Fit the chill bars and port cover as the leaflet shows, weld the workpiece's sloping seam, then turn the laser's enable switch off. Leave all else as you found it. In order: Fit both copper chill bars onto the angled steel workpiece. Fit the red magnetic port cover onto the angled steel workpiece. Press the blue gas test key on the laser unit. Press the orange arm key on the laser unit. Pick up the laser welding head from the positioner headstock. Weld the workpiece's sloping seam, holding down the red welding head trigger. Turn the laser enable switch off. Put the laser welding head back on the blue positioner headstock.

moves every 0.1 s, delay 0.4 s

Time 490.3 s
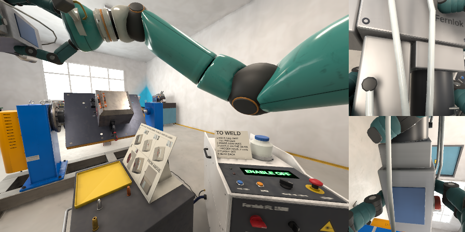C508 R424469313406522474480403490060t500470646i512539649m488556647e538496306 L426475291502582557586469541071t500551644i512461646m488464645e375467217 E480508

B525539511
B525540511
B525540511
B526540511
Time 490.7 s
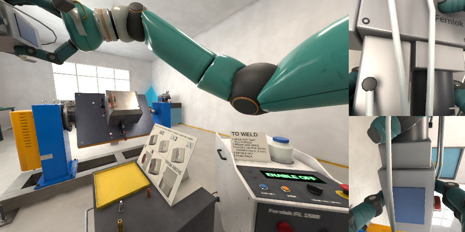C508 R424469313406522474480403490060t500470646i512539649m488556647e538496306 L426475291502582557586469541071t500551644i512461646m488464645e376467217 E480508

B526540511
B526541511
B526541511
B526541511
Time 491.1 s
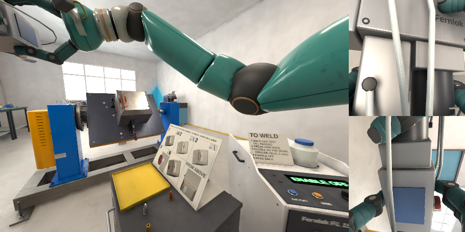C508 R424469313406522474480403490060t500470646i512539649m488556647e538496306 L426475291502582557586469541071t500551644i512461646m488464645e376467217 E480508

B526540512
B526540511
B526540511
B525540511
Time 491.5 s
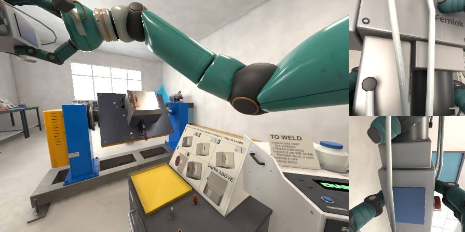C508 R424469313406522474480403490060t500470646i512539649m488556647e538496306 L426475291502582557586469541071t500551644i512461646m488464645e375467217 E480508

B525539511
B524538510
B524537510
B524537510
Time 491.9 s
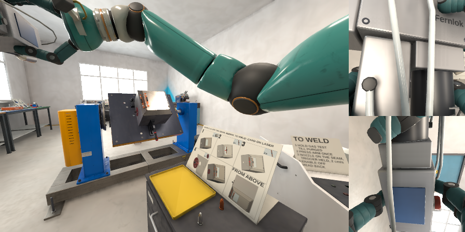C508 R424469313406522474480403490060t500470646i512539649m488556647e538496306 L426475291502582557586469541071t500551644i512461646m488464645e375467217 E480508

B523536510
B522535510
B521534510
B521532509
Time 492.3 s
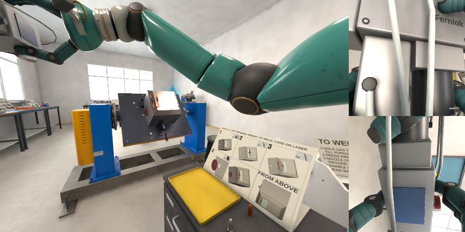C508 R424469313406522474480403490060t500470646i512539649m488556646e538496306 L426475291502582557586469541071t500551644i512461646m488464645e376467217 E480508

B520531508
B519530508
B519528508
B518527508
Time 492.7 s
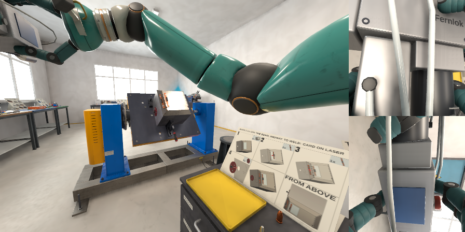C508 R424469313406522474480403490060t500470646i512539649m488556647e538496306 L426475291503582557586469541071t500551644i512461646m488464645e376467217 E480508

B516525507
R502499499 B515524506
B514522506
B513520506
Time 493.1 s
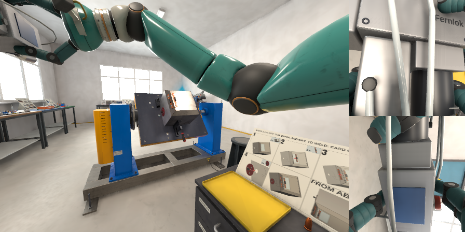C508 R424469313406523474480403490060t500470646i512539649m488556647e538496306 L426475291503582557586469541071t500551644i512461646m488464645e376467217 E480508

B512518505
B511517505
B510515504
B508513504
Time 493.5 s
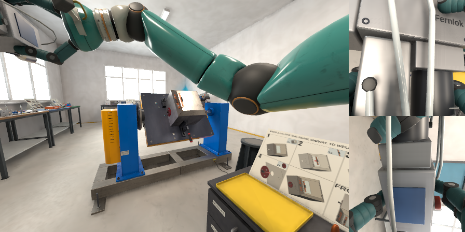C508 R424469313406522474480403490060t500470646i512539649m488556646e538496306 L426475291503582557586469541071t500551644i512461646m488464645e376467217 E480508

B507511503
B506509502
B505507502
B503505502
